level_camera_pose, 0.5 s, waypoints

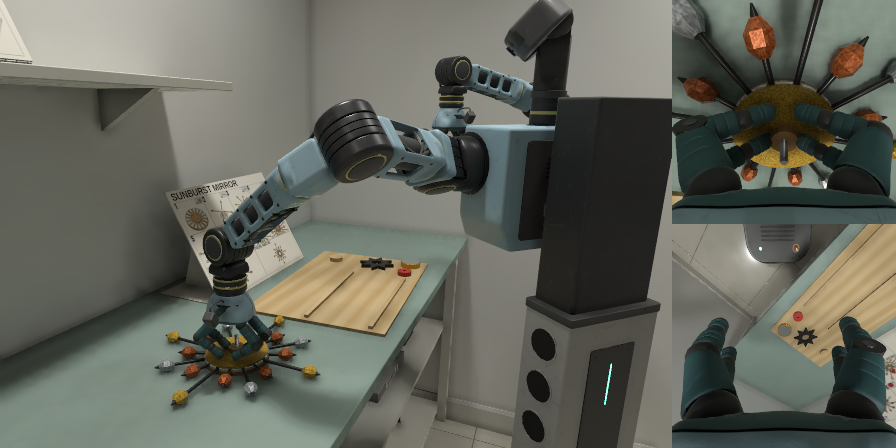R 284 129 1196, 0 100 0, -93 0 -36, 112, tips 19 -66 131, 19 66 131, -19 66 131, -19 -66 131. L -187 452 790, -1 100 -2, -98 0 22, 15, tips 19 16 108, 19 -15 107, -19 -20 109, -19 20 109. Base. Camera 464, 0 24 97, 100 -1 0
R571532549500600500407500464112t500500500i500500500m500500500r500500500 L453613447499600498402500522015t500500500i500500500m500500500r500500500 B500500500

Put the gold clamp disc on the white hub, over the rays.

L453613447499600498402500522034t500509501i500490502m500494501r500507501
